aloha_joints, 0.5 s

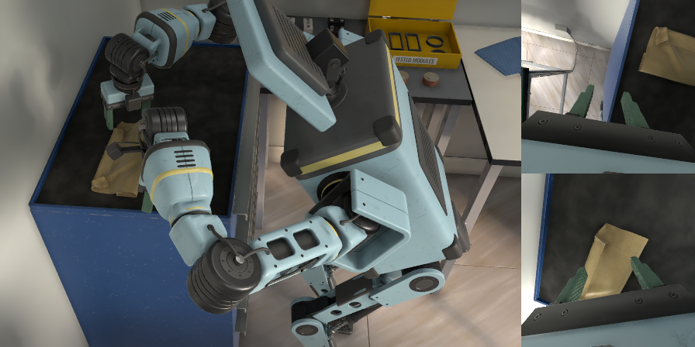R joints 142 10 -92 69 -82 97 -65, 597 -47 1040, 17 -8 -98, -82 -56 -9, 78. L joints 150 46 -92 112 102 -95 66, 486 207 1058, 24 1 -97, 1 -100 0, 50. Torso joints 344. Base. Camera 221 958 1961, 3 -68 -73, -100 -7 3
[2.613, 0.811, -1.598, 1.954, 1.787, -1.654, 1.155, 0.45, 2.474, 0.169, -1.610, 1.202, -1.438, 1.701, -1.135, 0.71, 0.344, 0.000, 0.000, 0.000]

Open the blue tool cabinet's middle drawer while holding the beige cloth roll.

[2.679, 0.983, -1.559, 2.203, 2.047, -1.752, 1.270, 0.45, 2.442, 0.152, -1.584, 1.172, -1.303, 1.729, -0.566, 0.71, 0.344, 0.000, 0.000, 0.000]
